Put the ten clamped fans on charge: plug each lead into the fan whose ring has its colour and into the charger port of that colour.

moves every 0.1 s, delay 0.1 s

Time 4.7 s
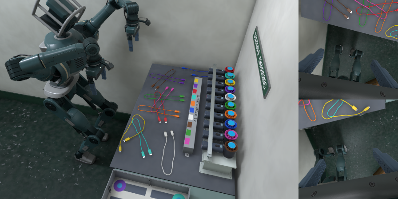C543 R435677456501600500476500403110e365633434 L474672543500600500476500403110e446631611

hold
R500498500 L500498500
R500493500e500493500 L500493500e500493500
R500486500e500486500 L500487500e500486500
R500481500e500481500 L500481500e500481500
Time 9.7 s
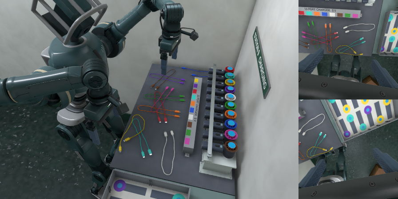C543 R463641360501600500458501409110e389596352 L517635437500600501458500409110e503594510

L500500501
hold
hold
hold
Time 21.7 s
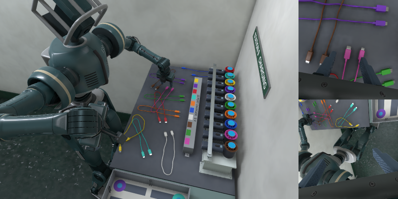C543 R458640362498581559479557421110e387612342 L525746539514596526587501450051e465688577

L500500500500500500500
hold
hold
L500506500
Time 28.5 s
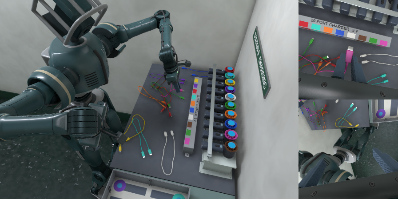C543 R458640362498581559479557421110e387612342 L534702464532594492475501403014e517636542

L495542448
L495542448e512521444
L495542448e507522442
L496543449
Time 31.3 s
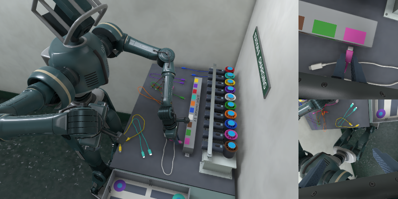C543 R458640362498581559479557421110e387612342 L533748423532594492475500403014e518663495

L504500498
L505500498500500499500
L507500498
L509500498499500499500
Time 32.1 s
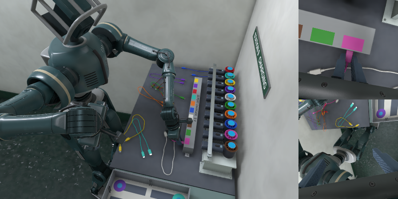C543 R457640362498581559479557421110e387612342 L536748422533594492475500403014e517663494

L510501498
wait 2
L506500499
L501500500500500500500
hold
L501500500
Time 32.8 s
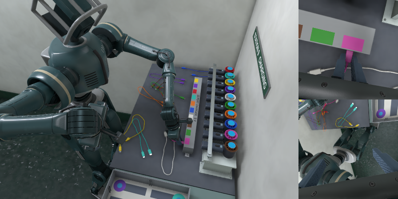C543 R458640362498581559479557421110e387612342 L536748422533594492475500403014e518663494

hold
hold
L501500500500500500510
L500500500500500500507
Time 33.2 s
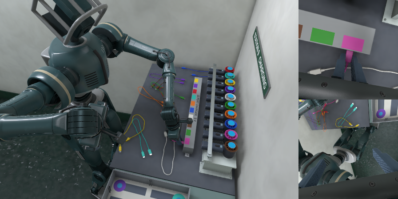C543 R458640362498581559479557421110e387612342 L536748422533594492475500403014e517663494

hold
hold
L500499500
L499491500500500500505
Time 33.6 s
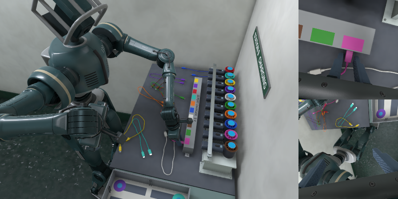C543 R458640362498581559479557421110e387612342 L536748422533594492475500403021e517663494

L498479502500499500500e505484504
L497462507500495500500e507476508
L497450515500489500500e508471517
L498454533500482500500e508474529
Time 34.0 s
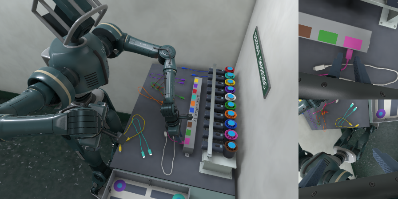C543 R458640362498581559479557421110e387612342 L535738423533594493478500402026e519657497

L500468552500477500500e508479541
Re500501501 L501484564500475501500e505487549
L502497569500474501500e501494552
L502503570500473501500
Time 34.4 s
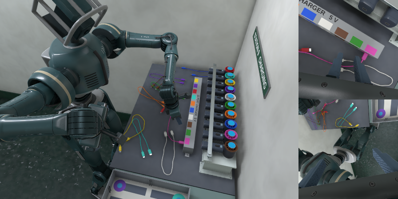C543 R458640362498580559478558421110e387613342 L535724443534594503509500400026e523648513

L501508571501472501500
L500510569500473501500
L499513569500473500500e485504550
L498515569500473500500e482501547
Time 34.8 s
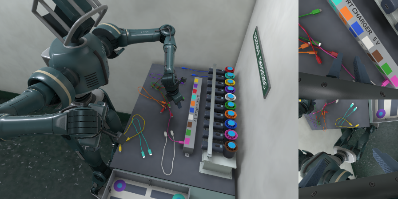C543 R458640362498580559479558421110e387612342 L536727477528595516552499414026e518649541

L498516568500474500500
L498517567500474501500
L498516567500474501500
L499516566500474500500
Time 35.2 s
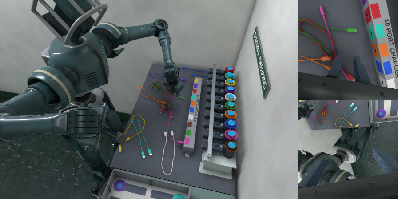C543 R458640362498581559479558421110e387612342 L536734506519595526581499441026e508651561

L498517564501475500500
L498519557501480501500
L498520547500485500500
L499518529500492500500
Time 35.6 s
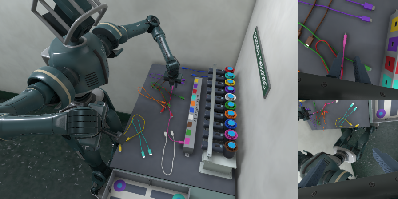C543 R458640362498581559479557421110e387612342 L535740530510595531595500469026e499651571

L500515513500497500500e500501500
L501508503e503498498
L501502500
hold
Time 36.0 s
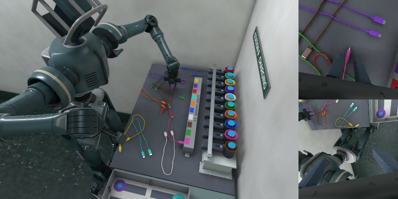C543 R458640362498581559479557421110e387612342 L535747538508595531597500477026e497652573

hold
L506506501505501515488
L512511502508501530500
L511509499506501526500
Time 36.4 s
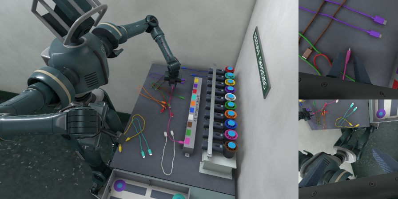C543 R457640362498581559479557421110e387612342 L537748539494593536596515476022e505654564

L505506499503501513500
L501505501501500504500
L500506501
L497505501500500500500
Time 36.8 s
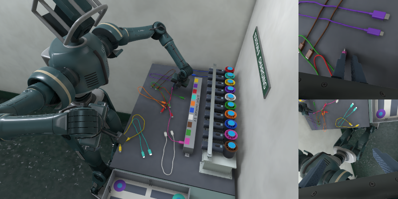C543 R457640362498581559479557421110e387612342 L539751539477589540591534477014e509656558

L494502502
L490502503
L488503503
L490505503
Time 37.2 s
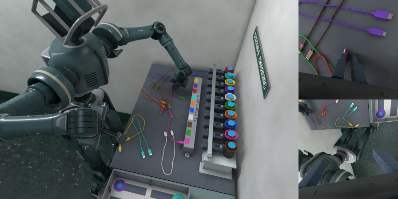C543 R457640362498581559479557421110e387612342 L537751539477589540591534477015e508656560

L493505502
L493502502
L492500501500500498500
L494503501498500487500
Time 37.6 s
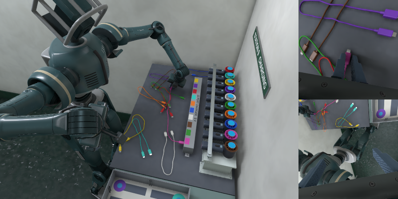C543 R458640362498581559479557421110e387612342 L533752540477589540591534477014e506656562

L497506501494500474500
L497506500493500475500
L498504500496500485486
L499502499498500494500
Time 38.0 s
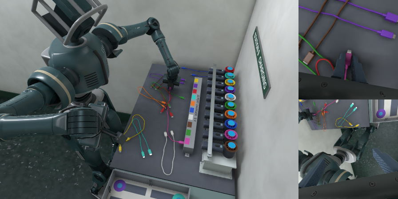C543 R457640362498581559479557421110e387612342 L532754541503594534597506476014e499654571

hold
hold
hold
hold
L498496494500500500500
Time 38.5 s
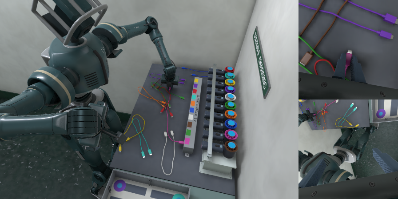C543 R458640362498581559479557421110e387612342 L532754541508594532597500476012e497654572

L497487487500501500500
L499474477500505500500e504493497
L501465465500510500500e509492492
L505468451500517500500e518494483
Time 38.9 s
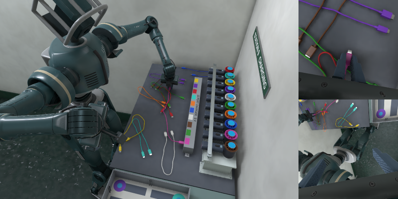C543 R458640362498581559479557421110e387612342 L531746533510594532596499470012e499652571

L510475440501524501500
L512478434501528501500
L512480432500529500500
L512481432499529500500e527494457
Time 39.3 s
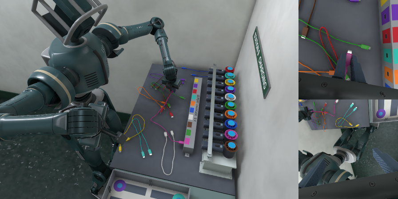C543 R458640362498581559479557421110e387612342 L534736510519594528582501443012e508651561

L511482432500529500500
L511483432500530500500
L511485431500530500500
L511487431499529500500e513495454
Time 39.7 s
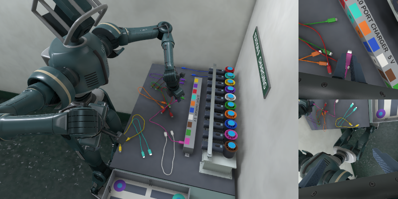C543 R458640362498581559479557421110e387612342 L539727477530594515544501410012e520649536

L510490430499529499500e510494453
L510493430499529499500e507496450
L509497431500529500500
L512499433500526500500
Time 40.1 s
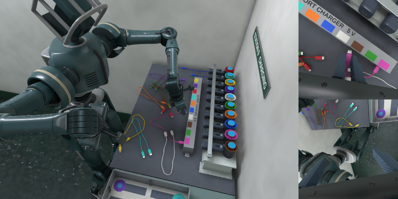C543 R458640362498581559479557421110e387613342 L543724446533594501502500400012e523647514

L514503440499520500500
L520508458499512500500
L525511476500506500500e494509475
L522509489
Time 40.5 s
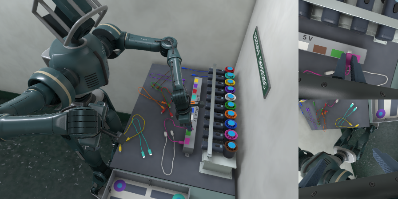C543 R458640362498581559479557421110e387612342 L550726423532595492476500403012e520652498

L515505497
L508503501
hold
hold
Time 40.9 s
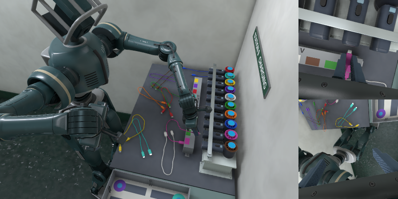C543 R458640362498581559479557421110e387612342 L555727421532594492475500403012e520653495

hold
hold
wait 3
L503500500
L506500500
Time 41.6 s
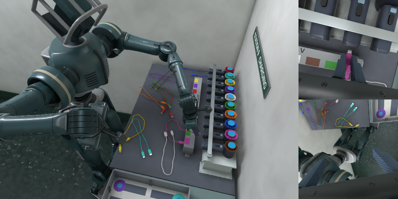C543 R458640362498581559479557421110e387612342 L555728422532594492475500403012e520653496

L506500500
L505499500
L504499499499500499500
L506500498
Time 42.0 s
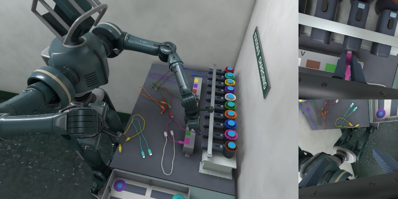C543 R458640362498581559479557421110e387612342 L558727422532594492475500403012e519653495

L507500498500500499500
L509500498500500498500
L510500498
L509500499
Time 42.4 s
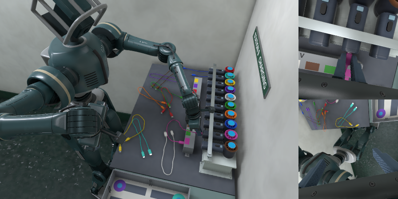C543 R457640362498581559479557421110e387612342 L559727421532594492475500403012e519654494

L508500499
hold
hold
L504500500
L500500501499499499500
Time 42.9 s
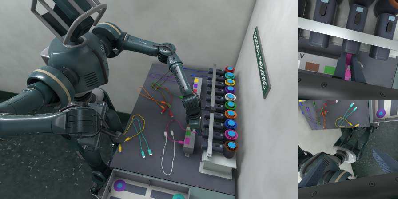C543 R457640362498581559479557421110e387612342 L559727421532594492475500403012e519654493

L500500501500499500500
L500500501
L500500501500500500500
hold
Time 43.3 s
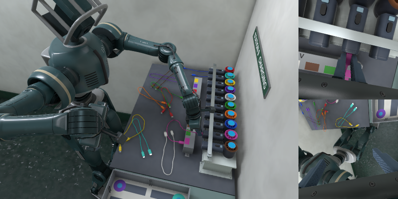C543 R458640362498581559479557421110e387612342 L559727421532594492475500403012e519654494

L500500501500500500510
L500500501500500500507
hold
hold
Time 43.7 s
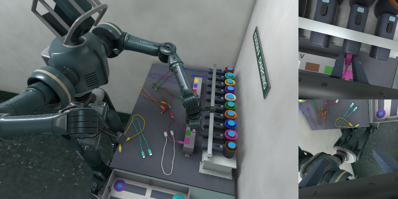C543 R458640362498581559479557421110e387612342 L559727421532594491475500403019e519654495

L499499499501500500506
L498495500
L495490501500499500500
L486487506500495500500
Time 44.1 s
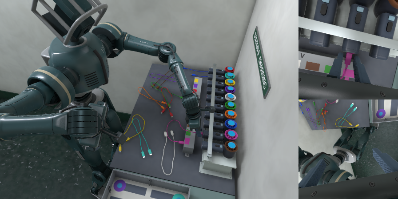C543 R458640362498581559479557421110e387612342 L559726421533594492475500403025e520653495

L477488509500488501500e503487509
L470493513500476502500e502490504
L466500515500464502500e499496498
L465504516499457502500e499502494
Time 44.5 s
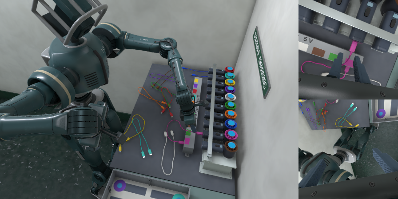C543 R458640362498581559479557421110e387612342 L548722426532595501502500400025e520649497

L464507516499453503500e498506493
L464511517499452503500e498512494
L466511515498452502500e498512496
L467518514498451502500e498517500
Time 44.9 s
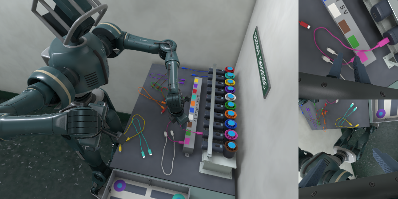C543 R458640362498581559479557421110e387612342 L533725433522596519565500424025e520653495

L471520511498454502500e498518502
L481517507499468501500
L491511504499482500500
L496508501499489500500e498514503
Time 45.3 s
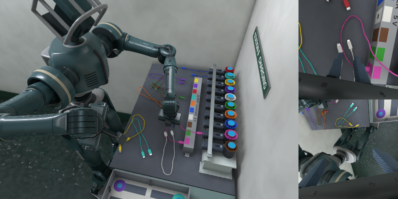C543 R458640362498581559479557421110e387612342 L522732437508596526596500471025e519659496

L495507498499491501500e494531505
L496507499499491500500e485555507
L498508503500490500500e479559508
L499509505500489500500e479545504
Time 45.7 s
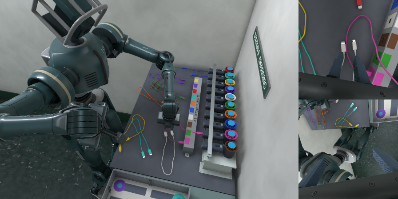C543 R458640362498581559479557421110e387612342 L520735437504597525599500486025e513678499

L497508503500490500500e481534500
L496509501500490499500e479531498
L497516501500488499500e474534495
L497523501499486500500e471532494
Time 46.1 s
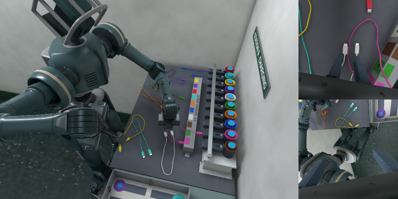C543 R458640362498581559479557421110e387612342 L519739438500597525600500502025e504693498

L498521502500491500500e480521496
L500513501
hold
L500501499
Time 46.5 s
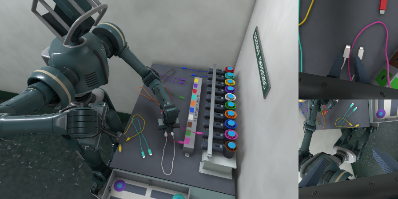C543 R458640362498581559479557421110e387612342 L519747439497597525599500513025e498698497

hold
hold
L500500500
hold
L499502501500500500493
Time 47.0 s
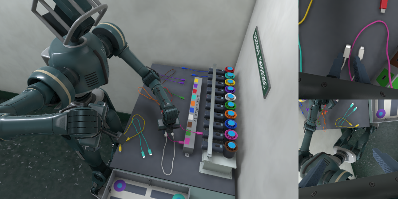C543 R458640362498581559479557421110e387612342 L519747439497597525599500512025e498698497

L499506501500501500500
L498509501
L498511502500502500500
L498511502
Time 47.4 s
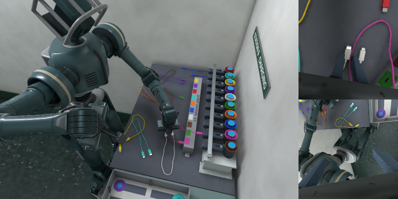C543 R458640362498581559479557421110e387612342 L518750439498597525599500511018e498699498

L499510501
L499507500
L500504500
L500502500499501500482
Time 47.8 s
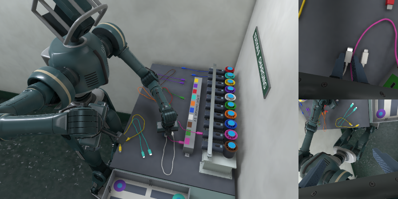C543 R458640362498581559479557421110e387612342 L518753440498597525599500510018e497700498

hold
L500501500500500500500
hold
hold
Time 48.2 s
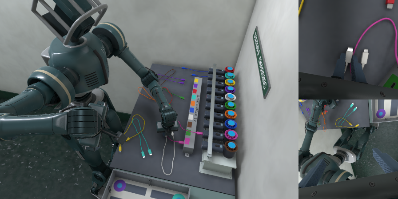C543 R458640362498581559479557421110e387612342 L518754440498597524600500510014e497700498

hold
L499494499
L498483498500502501500
L497466493501509500500
L497452488502518500500e516479489
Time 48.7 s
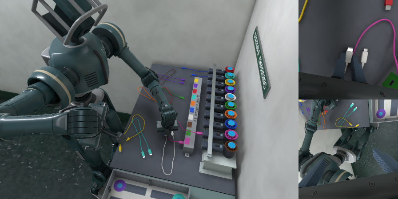C543 R458640362498581559479557421110e387612342 L517749439498597524600500507014e498699497

L498444480503529500500e528461484
L501441474503538500500e532448479
L502441470503542499500e525445475
L502442467503543498500e519440474
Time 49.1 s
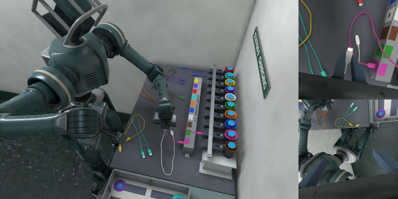C543 R458640362498581559479557421110e387612342 L517724430512596526592500460014e510679489

L502442466503543498500e515432476
L504442467503540498500e510426481
L505441469502533498500e503426484
L506439471501524499500e494431485
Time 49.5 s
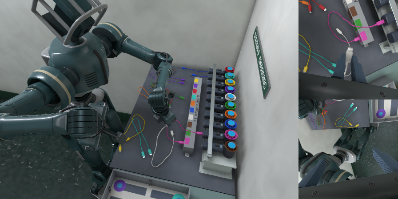C543 R458640362498581559479557421110e387612342 L518699415529594517552500414014e513648479

L507438474500513500500e487443484
L508438477e482453483
L509439481499501499500e479460483
L510438484498500498500
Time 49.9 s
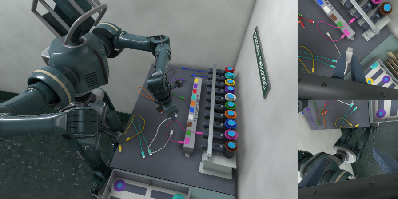C543 R458640362498581559479557421110e387612342 L521672404531594513537500407014e506626471

L510439490495500496500
L509441497492500494500
L509448503490500492500
L509454507490500491500
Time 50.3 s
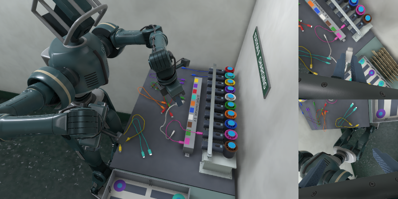C543 R458640362498581559479557421110e387612342 L525646401537593504536490407014e501615472

L507461509491500492500e503480520
L505468510493500494500e502481520
L504475510495500495500e503488516
L503481508495499496500e503493513
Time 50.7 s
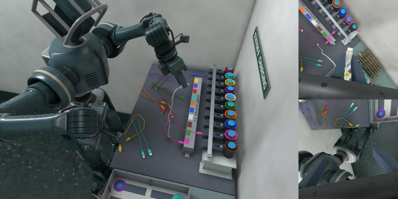C543 R458640362498581559479557421110e387612342 L528630405547588493534474410014e503607480

L503488506497499497500
L502493504499501498500
L502502507501503500500
L502511512504506502500
